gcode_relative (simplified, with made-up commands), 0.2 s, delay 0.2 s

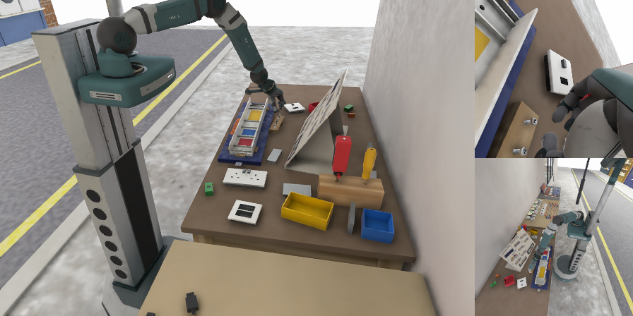R 462 530 58, 33 -8 -94, 21 98 0, 8, tips 17 31 106, 18 63 108, 6 44 74. Base. Camera 726 -829 688, -28 79 -54, 95 32 -3

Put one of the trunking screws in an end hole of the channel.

G91 G1 X-0.2 Y-0.5 Z0.2 A-3.4 B4.2 C-2.2 S8.1
